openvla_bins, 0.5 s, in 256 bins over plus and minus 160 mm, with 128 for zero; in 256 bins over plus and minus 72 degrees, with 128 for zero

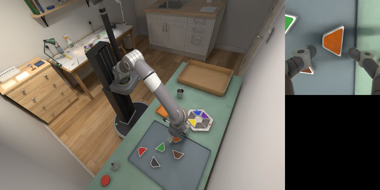R 235 289 912, 15 63 76, 69 -62 38, 56, tips 0 -41 176, 30 125 157, 0 39 178, -30 122 159. Base. Camera 987, -15 -64 -76

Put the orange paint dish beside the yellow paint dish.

132 146 149 128 128 128 94 128 128 128 128 128 128 128 128 128 128 128 128 128 128 128
